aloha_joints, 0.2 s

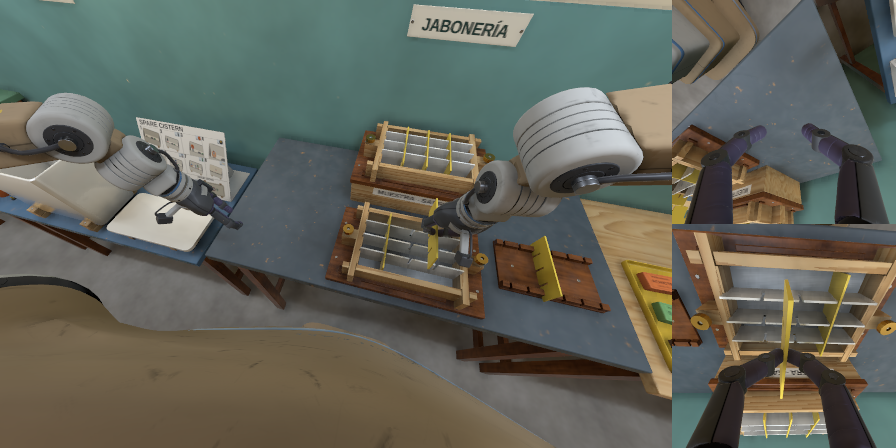R joints 107 16 -110 117 -69 -11 99, 390 -132 173, 31 4 -95, -2 100 4, 0, tips 0 -6 145, 0 7 146. L joints 95 78 -108 127 -59 -11 10, 333 362 131, 28 -20 -94, 58 82 0, 40, tips 0 29 146, 0 -28 147. Torso joints 588. Base. Head 15 57. Camera 84 20 604, 52 14 -84, 26 -97 0
[1.663, 1.367, -1.880, 2.225, -1.031, -0.194, 0.170, 0.32, 0.000, 0.029, 0.146, 0.000, -0.028, 0.147, 1.870, 0.275, -1.923, 2.044, -1.213, -0.186, 1.731, 0.00, 0.000, -0.006, 0.145, 0.000, 0.007, 0.146, 0.588, 0.000, 0.000, 0.000, 0.261, 0.995]

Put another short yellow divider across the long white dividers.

[1.663, 1.364, -1.880, 2.226, -1.030, -0.195, 0.173, 0.32, 0.000, 0.029, 0.146, 0.000, -0.028, 0.147, 1.828, 0.192, -1.926, 1.981, -1.198, -0.202, 1.755, 0.00, 0.000, 0.019, 0.130, 0.000, -0.031, 0.120, 0.588, 0.000, 0.000, 0.000, 0.261, 0.995]
